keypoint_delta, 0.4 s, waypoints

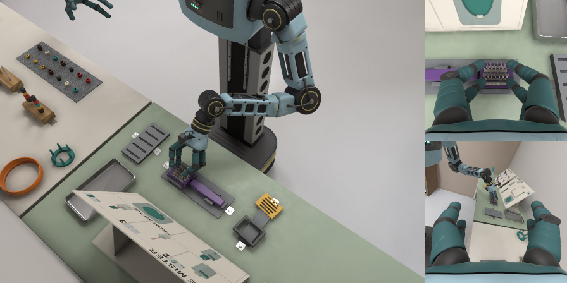R -420 775 1045, 62 15 -77, -66 -43 -62, 112, tips 19 -66 131, 19 66 131, -19 66 131, -19 -66 131. L -123 1008 587, -44 73 -53, -77 0 63, 36, tips 19 26 131, 19 -26 131, -19 -26 131, -19 26 131. Base. Camera 1920, -2 83 56, 100 3 0

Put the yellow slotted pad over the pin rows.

R500500500500500500500500500 L500500500494500505507500495t500504500i500496500m500496500r500504500 B500500500
